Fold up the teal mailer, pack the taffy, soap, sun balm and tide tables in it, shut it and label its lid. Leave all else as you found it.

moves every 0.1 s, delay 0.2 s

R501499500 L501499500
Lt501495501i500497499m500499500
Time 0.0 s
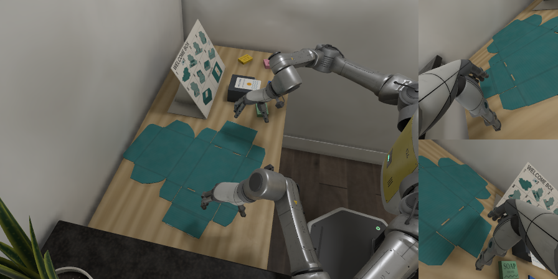C549 R541729477500600500406500534104t509490633i525612635m507613635r489613631e620697534 L512730377500600500594500466104t509510633i525388635m506387635r489387631e568695286

Lt504473505i501484493m500490499r500496499
Lt511435500i503468481m499475495r498487496
Lt517407480i503464474m499462487r495468484
Lt517414466i503474478m498460478r494468482
Li501488488m499478485r494472479
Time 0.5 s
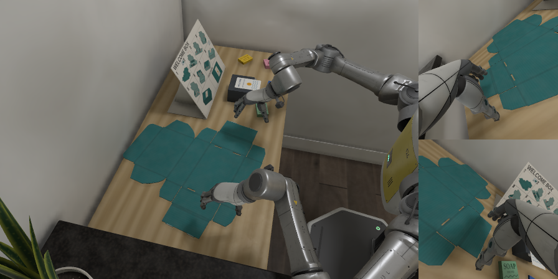C549 R541729477500600500406500534104t509490633i525612635m507613635r489613631e620697534 L512730377500600500594500466074t518451635i527359619m506362631r487372626e568695286

Li501495494m499489490r497490492
Lt502492491
Lt500499497i502505505m500523515r501513511
Lt499507500i503514512m500586517r503561522
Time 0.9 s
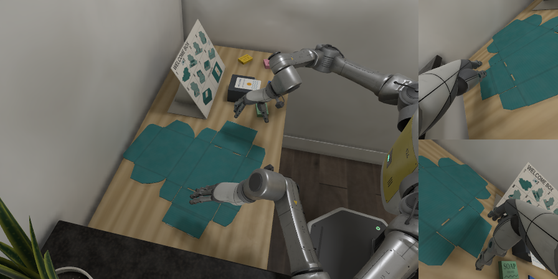C549 R541729477500600500406500534104t509490633i525612635m507613635r489613631e620697534 L512730377500600500594500466038t530399605i528350611m505339614r481346609e568695286

Lt498514501i502526518m501615477r507604492
Lt497516500i502520513m501588439r507595447
Lt498510501i501513507m501535440r505550434
Lt499506501i500508503
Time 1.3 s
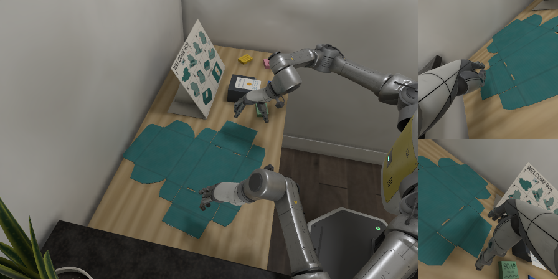C549 R541729477500600500406500534104t509490633i525612635m507613635r489613631e620697534 L512730377500600500594500466000t529405603i531369626m505442616r486434622e568695286

Lt500503500r500499487
Lt500501499r500500496
Rt501505501i500504499m500501500 Lt500501500m500500498
Rt504527505i501516493m500510499r500504499 Lm500500498r500500499
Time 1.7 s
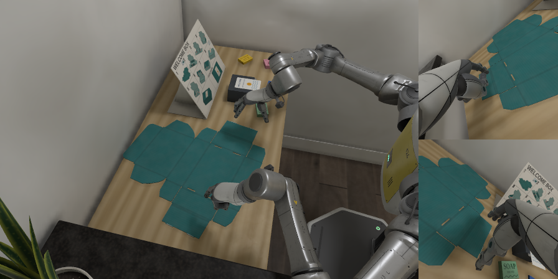C549 R541729477500600500406500534104t509490633i525612635m507613635r489613631e620697534 L512730377500600500594500466000t527414602i531380631m506456572r489459564e568695286

Rt511565500i503531482m499525495r498513496 Lt500501500
Rt517593480i504537474m499538487r495532484
Rt517586466i503526478m498540478r494532482 Lm500500498
Ri501511488m499522485r494528479
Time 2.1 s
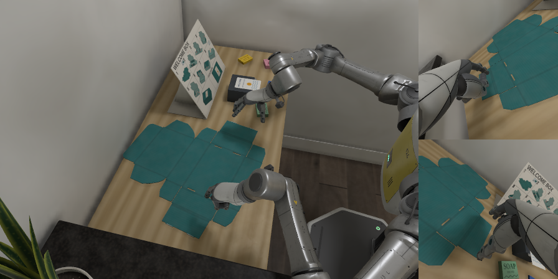C549 R541729477500600500406500534075t518549635i527641619m506638631r487628626e620697534 L512730377500600500594500466000t527414602i531381631m505456571r489460563e568695286

Ri500503496m499511490r497510492
Rt502508491
Rt500501497i501492508m500472518r501485512
Rt499493500i503483515m500410515r504435521
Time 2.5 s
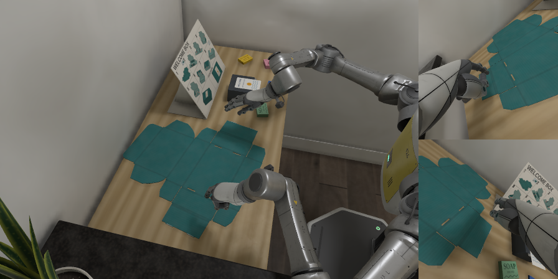C549 R541729477500600500406500534040t530601605i529653607m505662614r481653609e620697534 L512730377500600500594500466000t527414602i531381631m505456570r489460563e568695286

Rt498487501i502470522m501385472r507395489
Rt497484500i502476516m501415439r507407445
Rm501468445r504452438
Rt499494500i500493503
